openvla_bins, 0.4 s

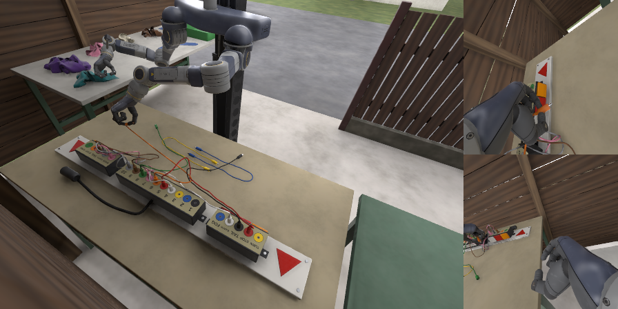R -681 -429 1190, 54 84 1, -71 46 -53, 11, tips 18 28 106, 18 65 108, 7 43 75, -10 41 66, -22 39 59. L -450 -120 920, -2 89 45, 99 -3 11, 2, tips 17 -34 106, 18 -57 108, 7 -45 63, -10 -43 56, -22 -42 51. Base. Camera 1482, 6 -72 -70

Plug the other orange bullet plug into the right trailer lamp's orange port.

128 128 128 128 128 128 30 128 128 128 128 128 128 128 128 128 128 128 128 128 128 128 73 109 129 49 143 140 0 129 125 126 129 130 127 128 128 128 128 128 128 128 128 128 128 128 128
